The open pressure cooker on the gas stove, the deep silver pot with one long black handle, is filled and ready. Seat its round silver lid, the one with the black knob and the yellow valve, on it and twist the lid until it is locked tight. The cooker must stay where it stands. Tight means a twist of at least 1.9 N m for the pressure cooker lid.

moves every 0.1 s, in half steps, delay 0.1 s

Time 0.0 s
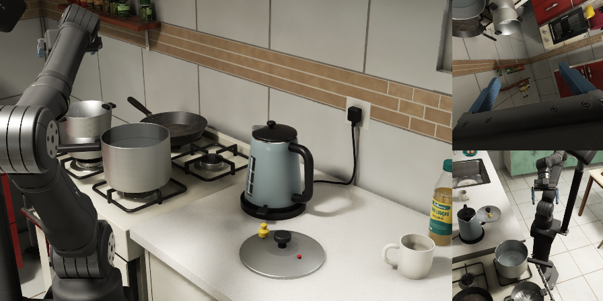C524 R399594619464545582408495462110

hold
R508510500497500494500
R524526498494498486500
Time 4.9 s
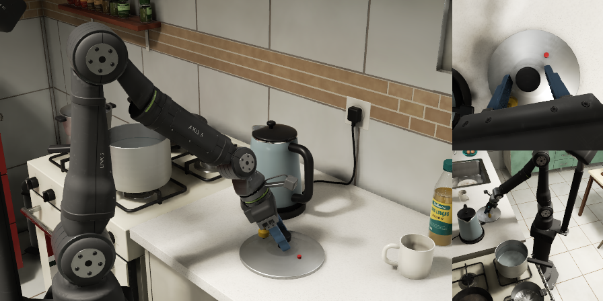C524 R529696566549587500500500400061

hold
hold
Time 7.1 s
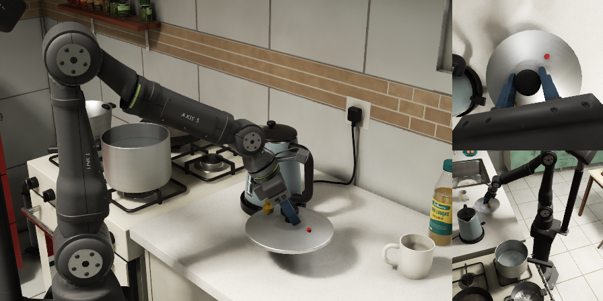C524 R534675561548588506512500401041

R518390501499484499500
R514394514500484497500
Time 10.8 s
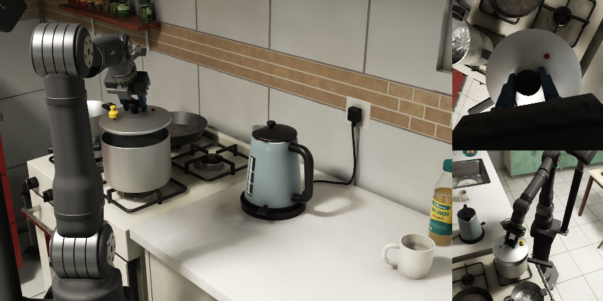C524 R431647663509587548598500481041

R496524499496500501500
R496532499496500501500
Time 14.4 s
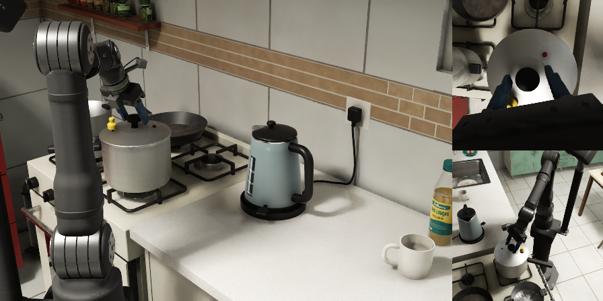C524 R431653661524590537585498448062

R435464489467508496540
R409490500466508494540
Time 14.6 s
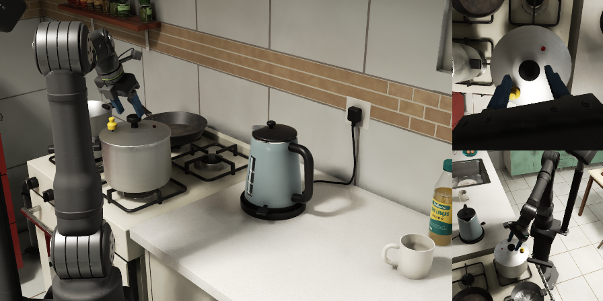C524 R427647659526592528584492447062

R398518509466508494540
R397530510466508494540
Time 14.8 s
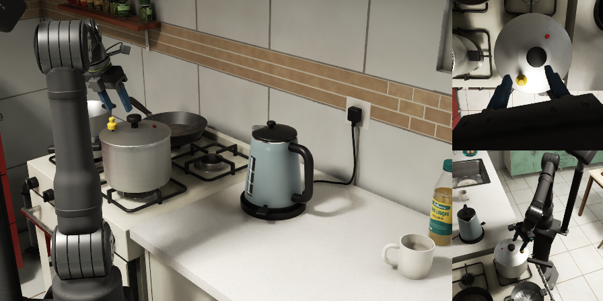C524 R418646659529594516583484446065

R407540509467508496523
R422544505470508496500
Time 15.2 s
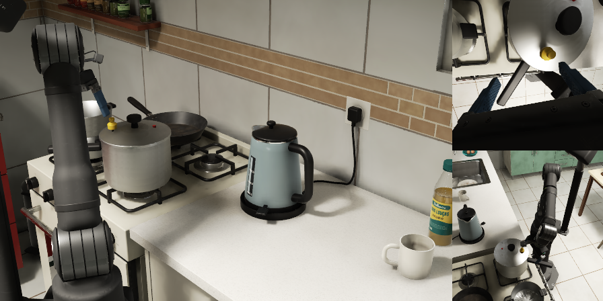C524 R399653660533594493578469446110

R501548487484504499500
R511550486487504499500
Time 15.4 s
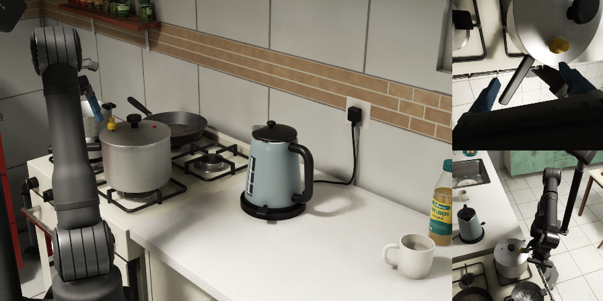C524 R396658660534593485577464448110

R516540487492502500500
R510532493494502500500
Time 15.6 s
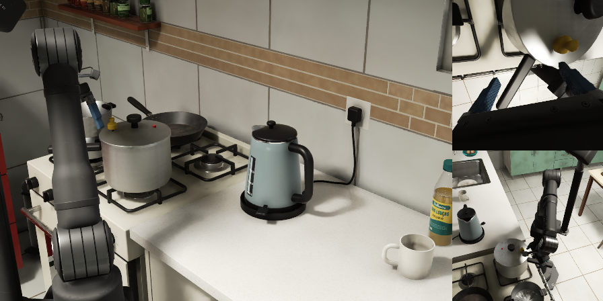C524 R397663658534592480576461448110

R507522496
R504522499
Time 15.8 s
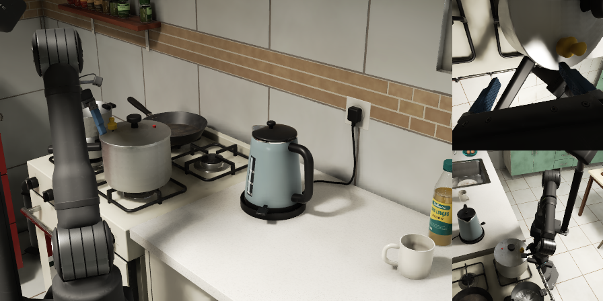C524 R399666657534591478576460449110

R504520499
R506528497
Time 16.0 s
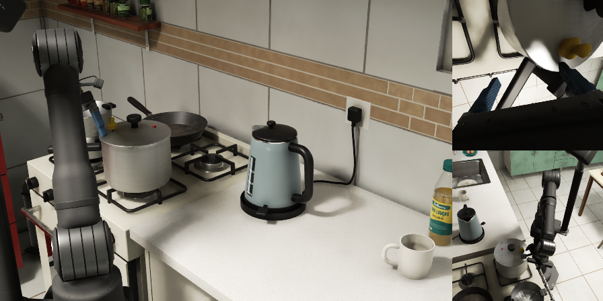C524 R399668657534591478576459449110

R506530497
R504528499
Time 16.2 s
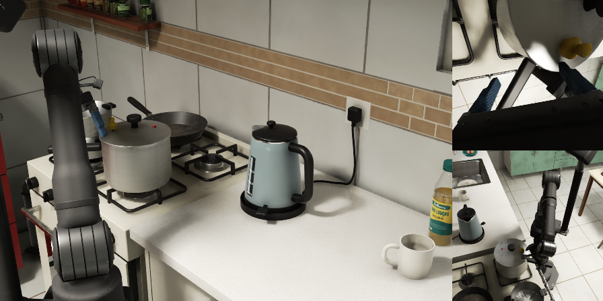C524 R399668657536590477575457449110

hold
hold
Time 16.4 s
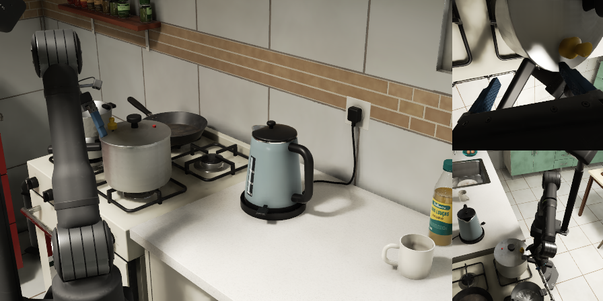C524 R399668657538589476574455449110

R499530501503490511500
R494534503503478511500
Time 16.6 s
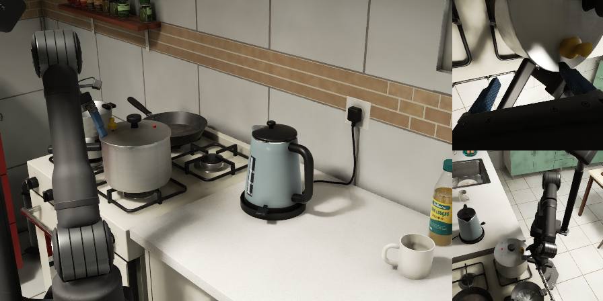C524 R399668657538589476573455449110

R490538507504468513500
R487542510503462514500
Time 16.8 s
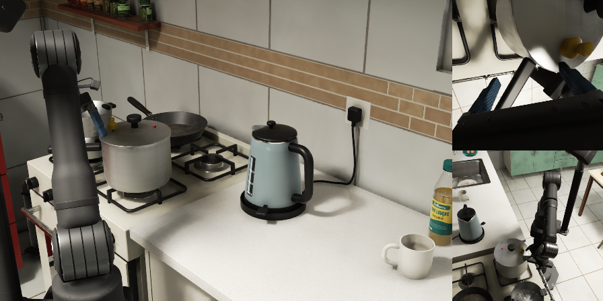C524 R399669657541589478576454454110

R486544511501460516500
R487548513503462517500
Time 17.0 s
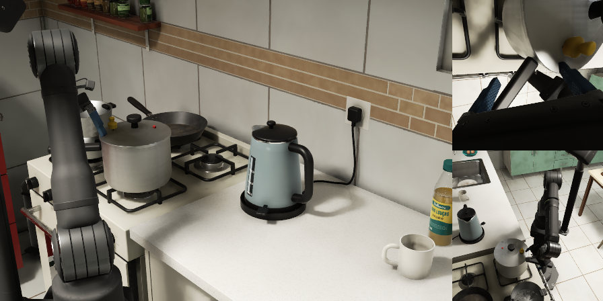C524 R398669657544588482580452464110

R489548514503464520500
R489546517501466521500
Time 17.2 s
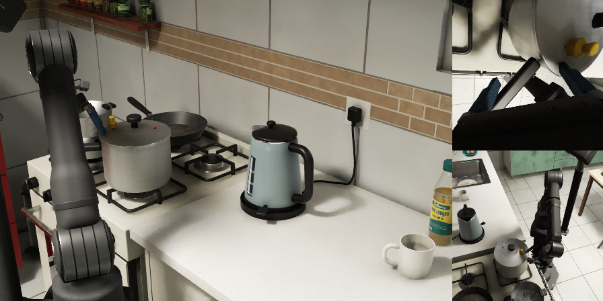C524 R397669658548587487583451473110

R490546518500466523500
R492546520499466524500
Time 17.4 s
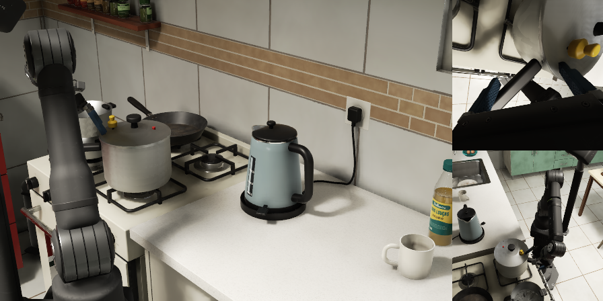C524 R397669659549587491584450481110

R493544518497468525500
R494544517497472525500
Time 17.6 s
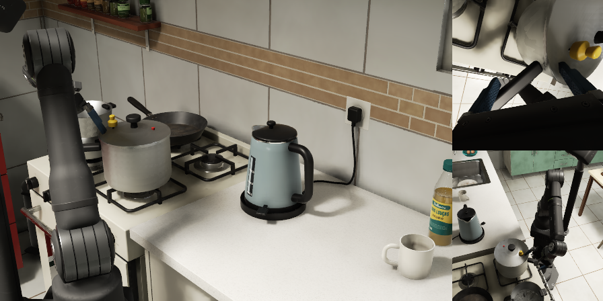C524 R396669660550586495586450488110

R494546514497476523500
R496546513497478523500
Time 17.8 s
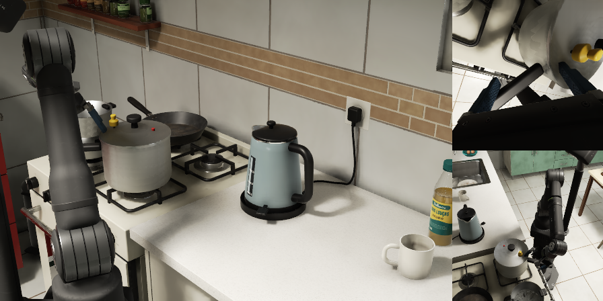C524 R396669660550587498587450494110

hold
hold
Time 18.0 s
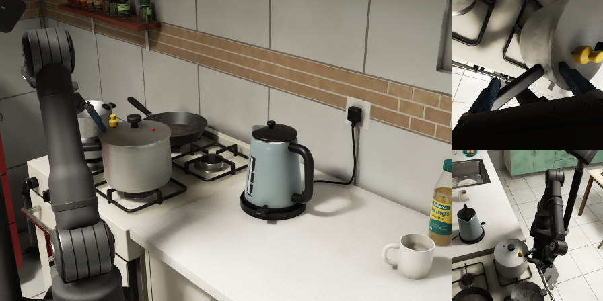C524 R396669661550587499587450496110

R499530510499488518500
R497514508499492513500
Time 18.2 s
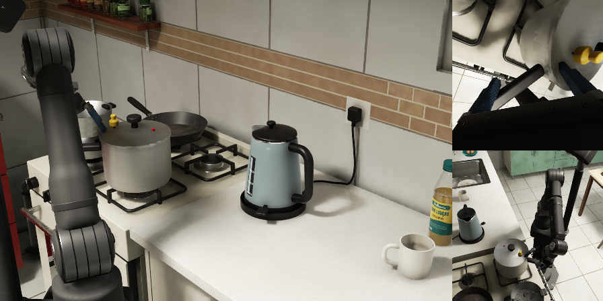C524 R396669661550587500587450496110

R497496506499496507500
R494474503500498503500
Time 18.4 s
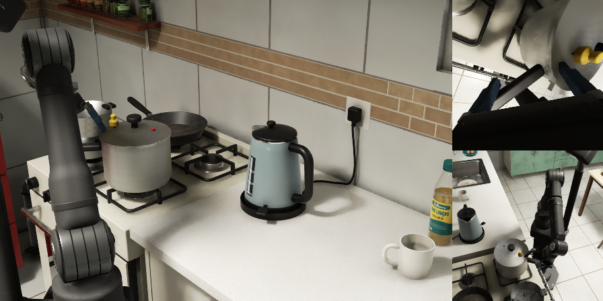C524 R396669661551586499586449496110

R489444500503500503500
R480424497
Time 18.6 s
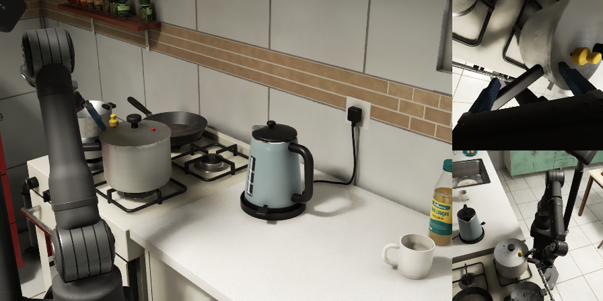C524 R395667661551586499586449496110

R476412499
R473406499
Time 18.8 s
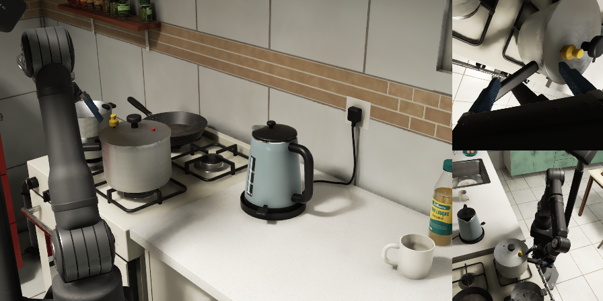C524 R393660661550586499586450496110

R475412500
R479426499
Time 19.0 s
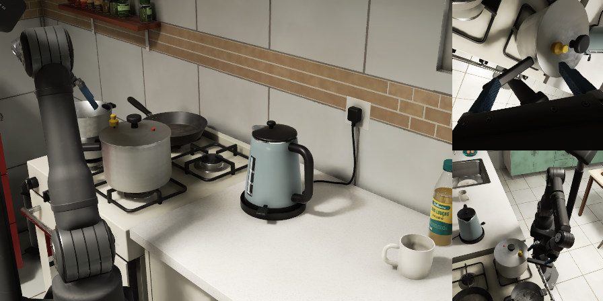C524 R391650661550587500587450496110

R486446500499500499500
R490462499
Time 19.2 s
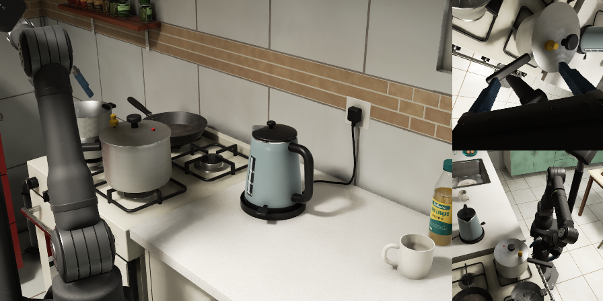C524 R388642661549587500587451496110

R494482500
hold
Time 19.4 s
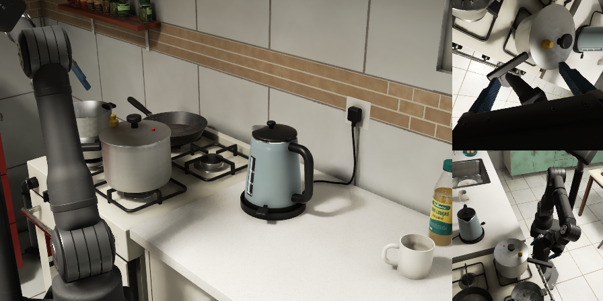C524 R387637661550587499587450496110

hold
hold
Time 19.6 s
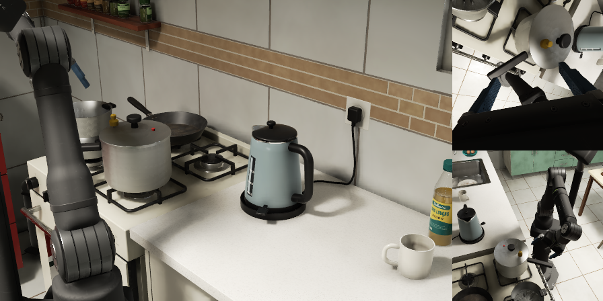C524 R387636661550587499587450496110

hold
hold
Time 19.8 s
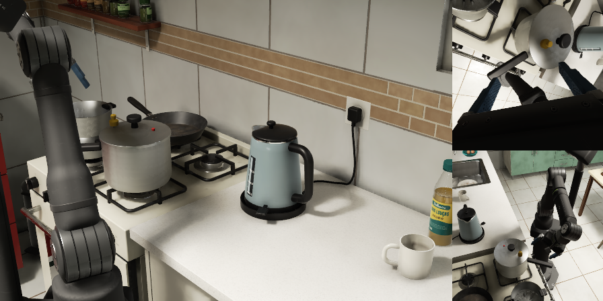C524 R387636661550587499587450496110

hold
hold
